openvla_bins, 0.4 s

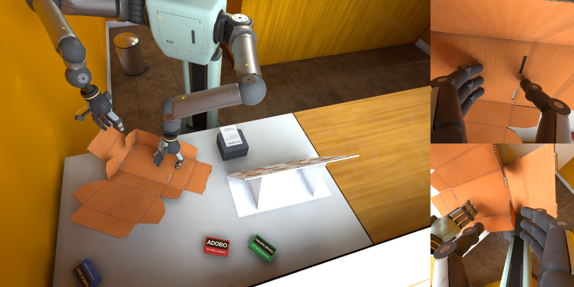R -409 -71 937, 19 65 73, -85 -27 45, 61, tips 0 -40 144, 23 38 146, 0 39 146, -23 38 147. L -209 87 1035, -18 73 66, 95 30 -7, 60, tips 0 39 145, 23 -39 146, 0 -38 146, -23 -38 147. Base. Camera 1713, 4 -57 -82

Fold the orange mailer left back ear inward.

138 142 127 142 153 178 121 128 128 128 128 128 128 128 128 128 128 128 128 128 128 128 128 128 128 128 128 128 128 128 128 128 128 128 128 128 128 128 128 128 128
